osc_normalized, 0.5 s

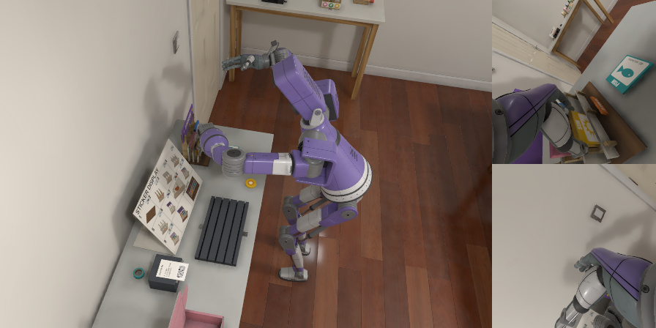R 458 -151 531, 58 81 6, 79 -54 -29, 96, tips 15 -12 123, 21 106 124, 4 106 125, -13 107 122. L 602 -74 101, 37 1 -93, 0 100 1, 45, tips 15 -5 124, 15 -85 125, 7 -45 63, -10 -43 55. Base. Camera 206 1378 1675, 7 -65 -76, -99 -16 5

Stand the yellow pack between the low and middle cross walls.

[0.000, 0.000, 0.000, 0.000, 0.000, 0.000, -1.00, 0.000, 0.000, 0.000, 0.000, 0.000, 0.000, 0.000, 0.000, 0.000, 0.000, 0.000, 0.000, 0.000, 0.000, 0.000, 0.000, 0.000, 0.000, -0.07, -0.003, 0.093, -0.001, -0.008, -0.093, 0.000, 0.000, 0.000, 0.006, 0.000, 0.000, 0.000, 0.000, 0.000, 0.000]
